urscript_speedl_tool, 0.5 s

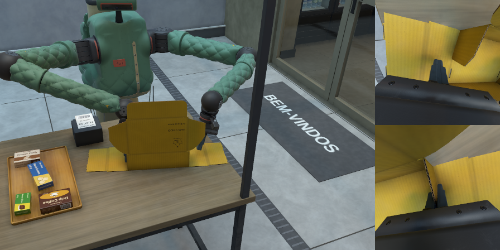R -225 1019 1323, 3 94 -34, -100 0 -9, 3. L 72 1002 1394, -22 95 -24, -97 -24 -7, 0. Base. Camera 1036, 1 54 84, 100 -2 0

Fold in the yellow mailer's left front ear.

speedl(in_tool([-0.001, -0.001, -0.001, 0.00, 0.00, 0.00]), a=5) # right
rq_move(247) # right
speedl(in_tool([-0.199, -0.072, -0.053, 0.15, 0.32, 0.04]), a=5) # left
rq_move(254) # left
set_base([0.000, 0.000, 0.000])
